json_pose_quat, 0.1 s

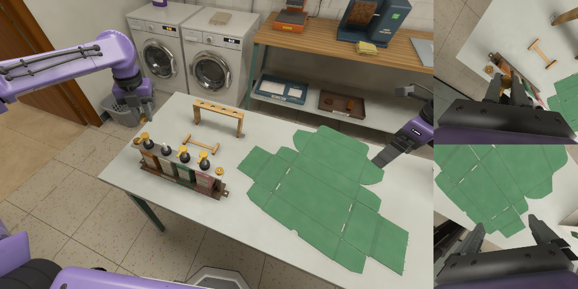R 466 -400 257, 0 0 -100, 55 -84 0, 94. L 536 300 234, 1 0 -100, 30 -96 0, 24. Base. Camera 125 10 650, 62 8 -78, 13 -99 0
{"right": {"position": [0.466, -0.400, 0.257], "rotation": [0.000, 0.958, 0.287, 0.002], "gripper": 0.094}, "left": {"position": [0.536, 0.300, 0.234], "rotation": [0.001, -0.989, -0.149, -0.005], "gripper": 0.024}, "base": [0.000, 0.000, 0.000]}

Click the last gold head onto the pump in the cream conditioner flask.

{"left": {"position": [0.488, 0.244, 0.240], "rotation": [0.001, -1.000, -0.019, 0.000], "gripper": 0.014}}
